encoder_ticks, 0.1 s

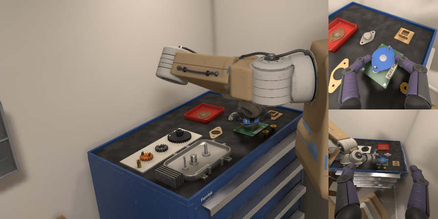R joints 156 9 -106 137 -34 -21 -90, 314 57 324, 57 65 -50, 75 -66 0, 126, tips 0 -74 146, 0 74 147. L joints 92 50 -125 125 -17 -58 -147, 475 249 40, 78 -11 -61, -14 -99 1, 54, tips 0 35 146, 0 -35 147. Torso joints 588. Base. Camera -777 462 634, 92 6 -39, 3 -99 -10
3825,2156,842,3605,1658,1815,1022,126,0,-74,146,0,74,147,3100,2618,631,3468,1854,1393,372,54,0,35,146,0,-35,147,588,0,0,2048

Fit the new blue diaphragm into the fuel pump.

3825,2156,842,3605,1658,1814,1022,126,0,-74,146,0,74,147,3095,2619,629,3467,1867,1392,360,39,0,32,146,0,-31,147,588,0,0,2048
